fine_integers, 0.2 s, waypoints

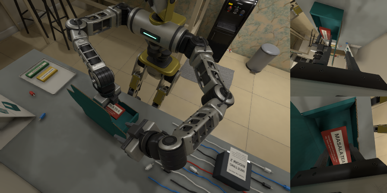R 463 34 961, 0 0 -100, -100 3 0, 63. L 556 195 1091, -3 -77 -64, 100 -3 -1, 46. Base. Camera 684 328 1579, -49 -26 -83, -57 82 8
46278,3406,96103,-21895,22501,-30,6270,55577,19523,109057,17315,16864,-8198,4555,0,0,0

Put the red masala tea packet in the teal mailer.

45920,3141,87685,-21832,22554,-116,5626,55495,19502,109059,17308,16929,-8265,4555,0,-2,3
